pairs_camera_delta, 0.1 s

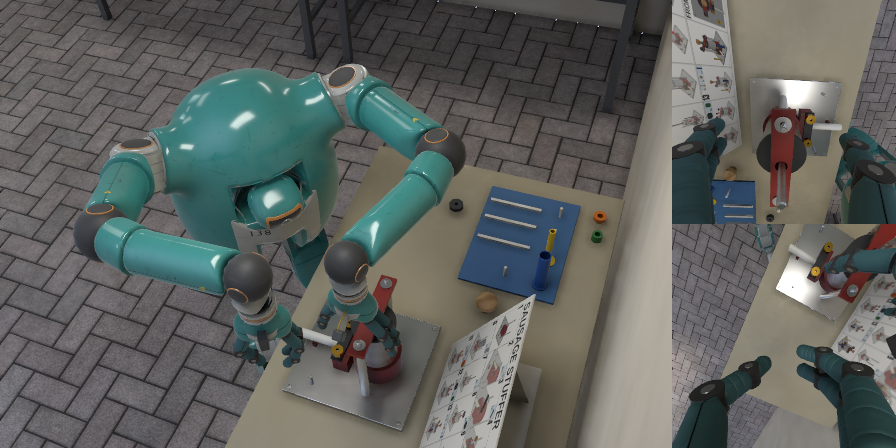R -105 222 1276, 9 62 78, 99 -16 1, 27, tips 0 -22 145, 12 22 147, -12 21 147. L 39 204 1413, 10 60 79, -92 -24 30, 126, tips 0 71 147, 12 -72 147, -12 -72 147. Base. Camera 1463, -10 -63 -77

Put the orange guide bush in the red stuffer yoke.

R: position x=+0 y=+0 z=+0 grip=+1 thumb thumb_x=+0 thumb_y=+0 thumb_z=+0 index index_x=+0 index_y=+0 index_z=+0 middle middle_x=+0 middle_y=+1 middle_z=+0 | L: position x=+0 y=+0 z=+0 thumb thumb_x=+0 thumb_y=+4 thumb_z=-1 index index_x=+0 index_y=-1 index_z=+0 middle middle_x=+0 middle_y=-2 middle_z=-1 | base forward=+0 left=+0 turn_left=+0.0
